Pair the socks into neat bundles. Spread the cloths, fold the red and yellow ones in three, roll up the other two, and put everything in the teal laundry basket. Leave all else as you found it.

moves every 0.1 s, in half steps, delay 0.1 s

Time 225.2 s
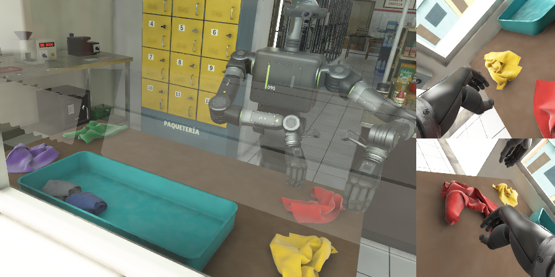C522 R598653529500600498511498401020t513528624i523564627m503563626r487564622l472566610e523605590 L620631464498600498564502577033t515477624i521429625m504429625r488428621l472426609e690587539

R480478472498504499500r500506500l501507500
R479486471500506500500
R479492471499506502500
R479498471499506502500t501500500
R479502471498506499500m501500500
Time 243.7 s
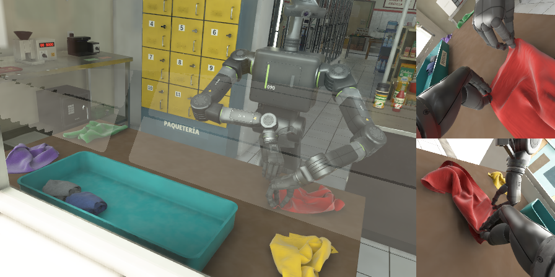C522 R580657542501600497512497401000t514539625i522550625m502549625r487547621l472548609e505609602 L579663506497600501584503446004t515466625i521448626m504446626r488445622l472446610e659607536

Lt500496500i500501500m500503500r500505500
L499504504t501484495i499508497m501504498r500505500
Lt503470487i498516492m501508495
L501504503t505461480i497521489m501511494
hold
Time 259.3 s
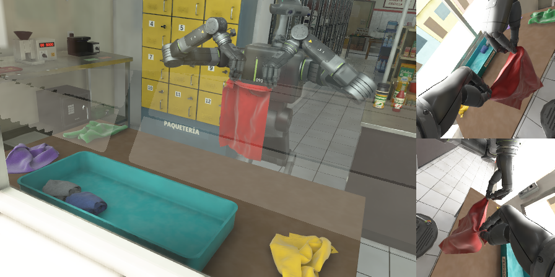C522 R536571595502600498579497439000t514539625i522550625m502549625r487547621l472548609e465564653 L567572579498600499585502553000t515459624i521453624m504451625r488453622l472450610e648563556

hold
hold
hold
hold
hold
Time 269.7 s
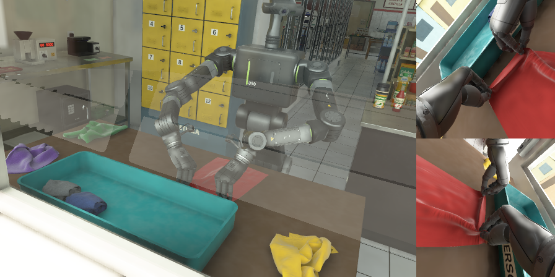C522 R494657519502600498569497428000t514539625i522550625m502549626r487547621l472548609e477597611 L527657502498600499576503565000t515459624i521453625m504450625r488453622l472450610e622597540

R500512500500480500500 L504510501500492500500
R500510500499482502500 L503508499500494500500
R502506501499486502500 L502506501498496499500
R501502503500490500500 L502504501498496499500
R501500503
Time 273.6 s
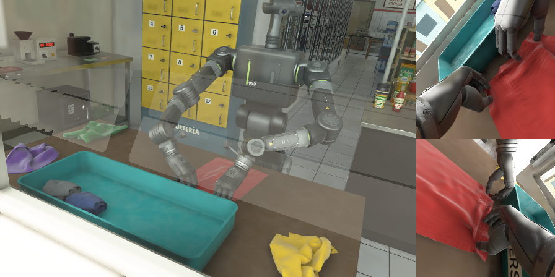C522 R493663519502600499581497442052t515513625i521580626m503580626r486580623l471582610e486597604 L528663501498600498572503570019t516469624i522438625m504434625r488434622l472430610e621600542

R493500507m500502500 Lt499508501i499493500m500499500
R493500507t500498500 Lt500499500i500496500m499500500
R496498507t500505501i500496500m500498500r500495500l500496500 Lt501485497i500506500m500503499
R496498507t500514501i500493500m500496500r500494500l500494500 Lt503472492i500514499m500507499
R496500507t501521500i500490500m500494500 L499500502t504466486i500519496m500509497
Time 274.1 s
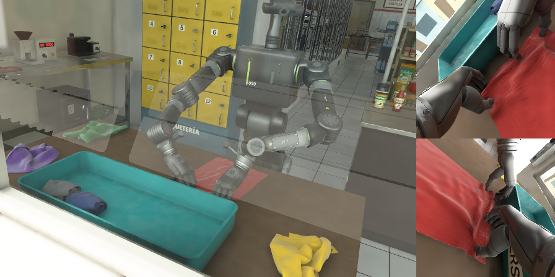C522 R492663521502600499581498442064t515505623i521584625m504584625r488584621l473585609e485597605 L528663501499600498571502570032t515472623i520424624m504427625r488431622l472429609e621600542

R496500507t500516499m500494499r500495500l500495500 Lt502478491i500514497m500507498r500501500l500501500
R496500507t500508499i500494499m500494499r500493500l500494500 L499498502t498526508i501494503m500498502r500500499l500499500
R496500507t499491501i500505500m500502500r500503500l500503500 L500498500t497533509i501494503l500499500
R496500507t499483501i500510500m500508501r500509500l500509500 L500500500t498534507i501493502m500497502r500499500
R494500506t499481501 Lt499512501i501494501
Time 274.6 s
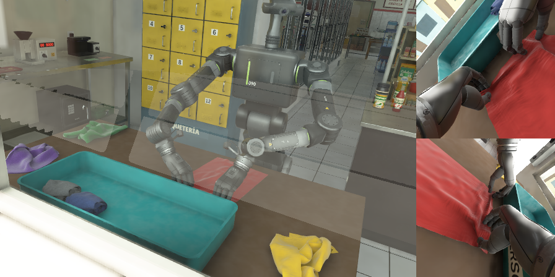C522 R490663521502600499581498442039t516522623i521575625m504576624r488575621l472578609e484597606 L528663501498600498572503570020t516468623i521434625m504432625r488431621l472428609e621600542

R493500507t500485500 Lt500504501i500499500
R493500507 Li500502500
Lt501500501
R497502505
Rt500497500 L503502502t500499500
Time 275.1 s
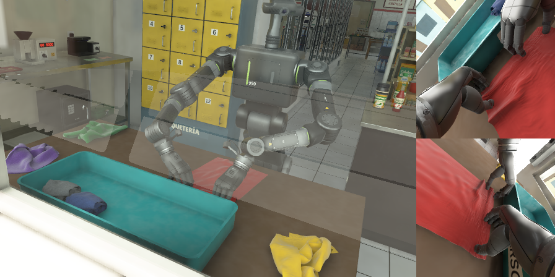C522 R489663522502600499581498442064t515505624i521584625m504584625r488585621l472586609e483597607 L528663501498600498572503570032t515478625i521431626m504431625r488430622l472428609e620600542

hold
Rt499498500
Rt499499500
Lt499500500
Rt499500500 L501502498t499499500
L501502496498494503500
Rt499500499 L500500493494490506500
Rt499501499 L498500492494488506500
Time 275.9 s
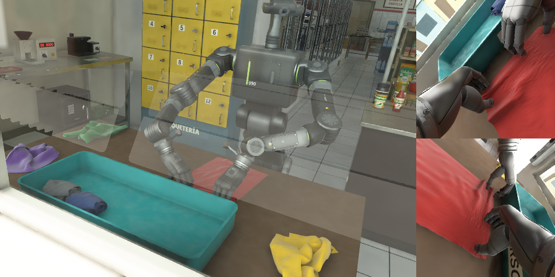C522 R489663522502600499581498442062t515507625i521584625m504584625r488585621l472586609e483597607 L528663501498600498571503571030t515476625i521431626m504431625r488430622l472428609e620600542

L498500492494488506500
Rt499501500 L498500492494488506500t499499499
L498500492491488506500
Rt499501501 L498498492491488506500
L497498493494488506500
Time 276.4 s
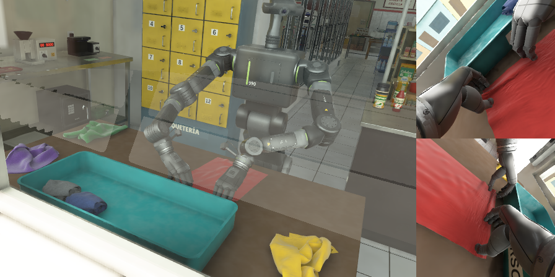C522 R488663523502600499581498442062t515508624i521584625m504585625r488585621l472586609e483597607 L527662498493599492563511577029t515475624i521431626m504431625r488430622l472428609e620603543

Rt499502501 L497498493494488506500
L497498493492490504500
Rt499502500 L498498496t499501501
Rt499502500 L498500499499498502500
hold
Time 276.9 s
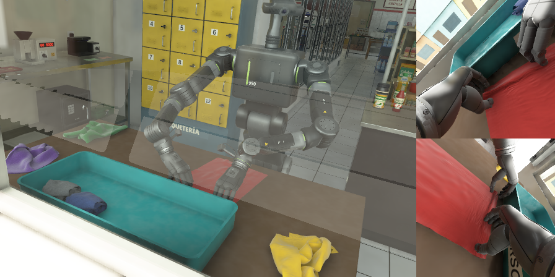C522 R488663523502600499581498442061t515508625i521584625m504585625r488585621l472586609e483597607 L526662496490598486555517582029t515475624i521431626m504431625r488430622l472428609e620605545

Rt499502500
R503498502t499503500i500496501m500497500r500497500l500496500 L502498501t500499500i500501499m500501500r500501500l500501500
R503482502t500508500i500490501m500491500r500491500l500490500 L502482501
R502464504t500511500i500488500m500488500r500488500l500487500 L503462502500502500500t501499500
R503446509498506499500t500511500i500488500m500488500r500488500l500489500 L507446507500506500500l500501500
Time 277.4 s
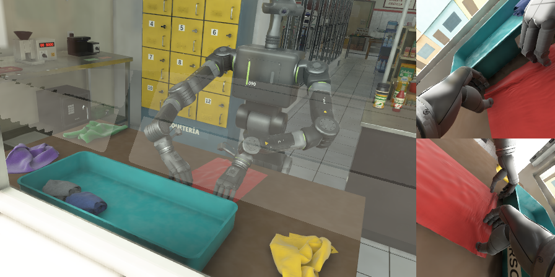C522 R489661522502600499581498442050t515513625i521577626m504579625r488579622l472579609e482597608 L526660496490599486555517582028t514475625i521432625m504432625r488431622l472429609e620605544

R508440517498512499500t500510500i500493500m500495500r500495500l500494500 L513442516501514498500
R513444528500518500500t500503500m500495500r500496500 L527446528502520497500
R517450538500520500500t500504500 L539454539503522495500
R524456550498522499500t501507498i500495499m500497499r500498500 L552460548503524495500e569468491
R527460560498522499500t500502500i500500499m500499500 L563464557505524496500e577466494
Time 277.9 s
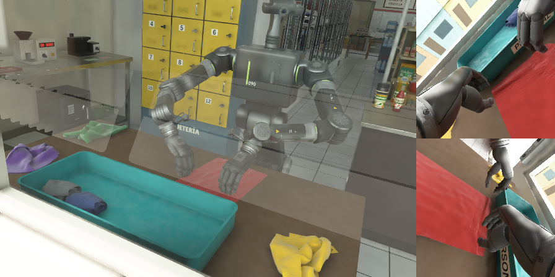C522 R491648529501600498573498431029t515524625i521568626m504568625r488569622l472571609e469597619 L532647502491599489566514573027t515474625i521432625m504432625r488431622l472430609e629599541

R530466566501522498500i500501500e452492567 L568468563506526494500
R533472568501522498500e460490562 L566474566506526494500
R534476567499522497500 L561480568506524494500
R534486567499522497500 L554488566505524496500
R533494566501520498500 L547496563505522496500
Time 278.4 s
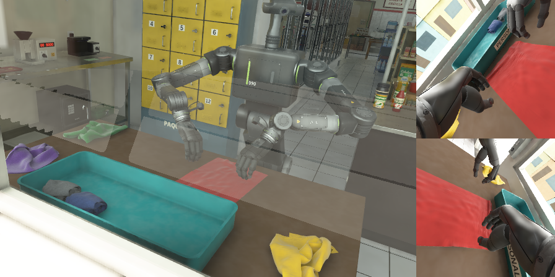C522 R499641545502600497557496418028t515525625i521568626m504568625r488569621l472571609e458596637 L549641519493600495582509557027t515474625i521432625m504432625r488431622l472430609e649591542

R532496563500518500500 L541498561502518497500
R536500565500518500500 L538500562502516497500
R536500565501518498500 L538500562501516498500
R537500566503518499500 L538500562501516498500
R539500567502518501500 L536502561501516498500
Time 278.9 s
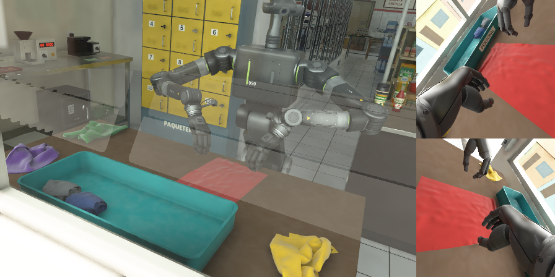C522 R508641562501600497542496409028t515525625i521568626m504568625r488569621l472571609e454597650 L560641534495600497590506543027t515474625i521432625m504432625r488431622l472430609e662589546

R542502570500518500500 L536502561501516498500
R541504571500518500500 L536504561502516497500
R543508572501516498500e503516528 L533506561502516497500
R543510572501516498500 L532508560501516498500
R540508566500516500500 L529508553501514498500e526488515
